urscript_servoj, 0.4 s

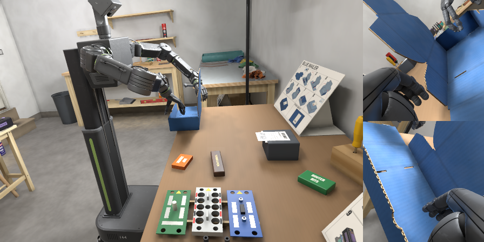R joints 73 33 -105 127 36 -72 78, 373 -24 934, -14 -7 -99, 88 45 -16, 81, tips 12 -9 104, 18 85 105, 3 87 105, -10 88 103, -23 86 87. L joints 77 59 -118 82 0 39 62, 503 239 911, 14 -38 -91, -31 86 -40, 43, tips 13 -11 105, 18 -67 106, 3 -67 105, -10 -67 103, -23 -69 92. Torso joints 813. Base. Camera 619 -1187 1360, -16 91 -38, 99 14 -10
servoj([1.2775, 0.5752, -1.8295, 2.2096, 0.6339, -1.2584, 1.3543]) # right
rq_move(0) # right
set_thumb([0.012, -0.009, 0.104]) # right
set_index([0.018, 0.085, 0.105]) # right
set_middle([0.003, 0.087, 0.105]) # right
set_ring([-0.010, 0.088, 0.103]) # right
set_little([-0.023, 0.086, 0.087]) # right
servoj([1.3496, 1.0303, -2.0614, 1.4236, -0.0049, 0.6730, 1.0817]) # left
rq_move(118) # left
set_thumb([0.013, -0.011, 0.105]) # left
set_index([0.018, -0.067, 0.106]) # left
set_middle([0.003, -0.067, 0.105]) # left
set_ring([-0.010, -0.067, 0.103]) # left
set_little([-0.023, -0.069, 0.092]) # left
set_torso([0.813])
set_base([0.000, 0.000, 0.0000])

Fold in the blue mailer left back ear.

servoj([1.1650, 0.5467, -1.9022, 2.1061, 0.4792, -1.1856, 1.3873]) # right
set_thumb([0.012, -0.010, 0.103]) # right
set_index([0.018, 0.089, 0.104]) # right
set_middle([0.003, 0.089, 0.105]) # right
set_ring([-0.010, 0.090, 0.103]) # right
set_little([-0.023, 0.088, 0.086]) # right
servoj([1.3474, 1.0294, -2.0604, 1.4217, -0.0037, 0.6739, 1.0799]) # left
set_thumb([0.013, -0.012, 0.105]) # left
set_index([0.018, -0.066, 0.106]) # left
set_middle([0.004, -0.068, 0.105]) # left
set_little([-0.023, -0.068, 0.092]) # left
set_base([0.000, 0.000, 0.0001])
